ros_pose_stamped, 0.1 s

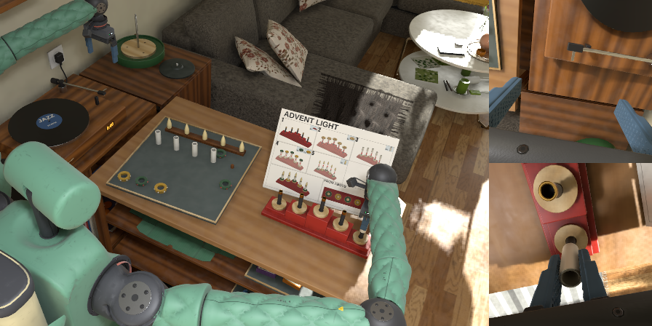R 756 -599 115, 0 0 -100, 100 3 0, 20. L 860 544 291, 0 0 -100, 0 100 0, 110. Camera -398 -708 1361, 66 32 -69, 49 -87 6
right_pose: {position: {x: 0.7564, y: -0.5992, z: 0.1151}, orientation: {x: -0.695, y: -0.719, z: 0.000, w: 0.002}}
right_gripper: {position: 0.0203}
left_pose: {position: {x: 0.8595, y: 0.5437, z: 0.2906}, orientation: {x: 0.000, y: -1.000, z: 0.000, w: 0.001}}
left_gripper: {position: 0.1100}

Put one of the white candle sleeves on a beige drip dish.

right_pose: {position: {x: 0.7565, y: -0.5996, z: 0.0935}, orientation: {x: -0.695, y: -0.719, z: -0.001, w: 0.002}}
right_gripper: {position: 0.0113}
